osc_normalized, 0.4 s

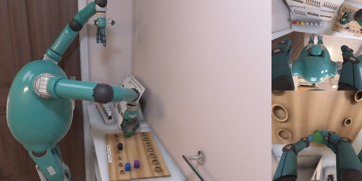R 436 -281 41, -7 1 -100, -100 -1 7, 16, tips 0 -16 144, 12 17 146, -12 17 146. L 340 -4 528, 0 0 -100, 0 -100 0, 126, tips 0 75 145, 12 -74 147, -12 -74 147. Base. Camera 30 -1487 723, 32 89 -32, 94 -33 3

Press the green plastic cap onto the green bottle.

[-0.012, 0.015, 0.218, 0.000, 0.000, 0.000, 0.97, 0.000, 0.000, 0.000, 0.000, 0.000, 0.000, 0.000, 0.000, 0.000, 0.000, 0.000, 0.000, 0.000, 0.000, 0.000, -1.00, 0.000, 0.000, 0.000, 0.000, 0.000, 0.000, 0.000, 0.000, 0.000, 0.000, 0.000, 0.000]
